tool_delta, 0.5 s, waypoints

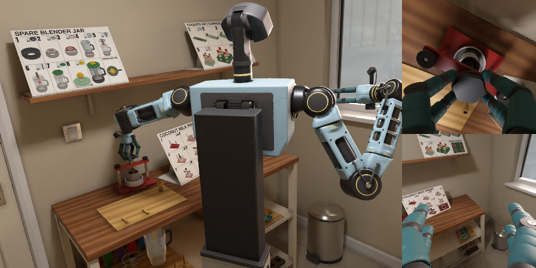R 538 247 1170, -23 20 95, 97 9 22, 112, tips 19 -66 131, 19 66 131, -19 66 131, -19 -66 131. L -417 559 1545, 0 100 0, 48 1 88, 34, tips 19 25 131, 19 -25 131, -19 -25 131, -19 26 131. Base. Camera 1588, -2 29 96, 100 8 0

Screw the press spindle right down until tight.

R500500500500500500500 L499500500500501655485t500494499i500510497m500511497r500488497 B500500500
